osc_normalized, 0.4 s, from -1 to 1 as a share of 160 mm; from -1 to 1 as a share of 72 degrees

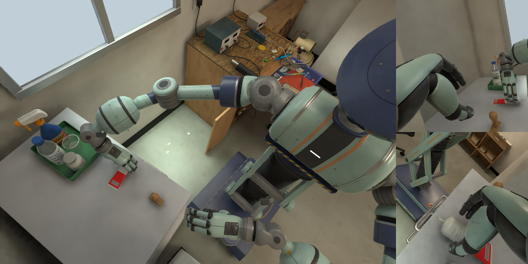R 488 -509 897, 1 1 -100, -29 96 0, 58, tips 15 10 124, 21 83 125, 4 84 125, -12 84 122. L 448 -139 1099, 15 -68 -72, -66 48 -59, 44, tips 14 -17 125, 21 -76 125, 4 -76 125, -12 -77 122. Camera 557 -120 1785, -39 -27 -88, -68 72 8

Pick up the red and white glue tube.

[0.004, 0.004, -0.062, 0.001, 0.003, -0.002, -0.20, 0.000, 0.000, 0.000, 0.000, 0.000, 0.000, 0.000, 0.000, 0.000, 0.000, 0.000, 0.000, 0.000, 0.000, 0.000, 0.000, 0.000, 0.000, 0.07, 0.000, 0.000, 0.000, 0.000, 0.000, 0.000, 0.000, 0.000, 0.000, 0.000, 0.000, 0.000]
